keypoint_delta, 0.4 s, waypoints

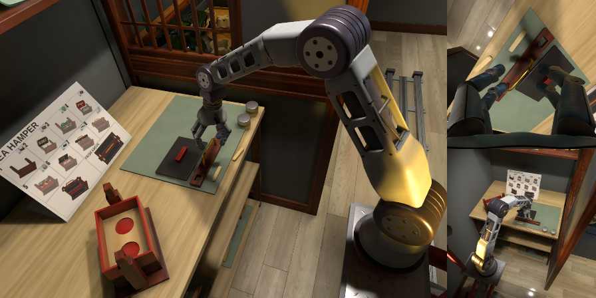R -115 726 731, -16 99 -6, -92 -17 -35, 53, tips 18 -34 146, 18 34 146, -18 34 146, -18 -35 146. Base. Camera 856, -7 72 69, 100 10 0

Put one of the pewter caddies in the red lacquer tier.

R561517628534496494522510495t500500500m500500500r500501500 B500500500
